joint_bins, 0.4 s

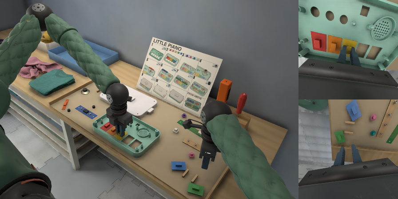R joints 119 73 -111 128 101 -90 121, 579 -371 131, 0 0 -100, 92 39 0, 22. L joints 116 30 -118 130 -81 66 95, 543 25 35, 0 0 -100, 6 -100 0, 13. Torso joints 459. Camera 33 -596 802, 60 54 -59, 67 -74 1

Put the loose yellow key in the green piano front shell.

128 128 128 128 128 128 128 50 129 127 126 128 129 127 128 64 128
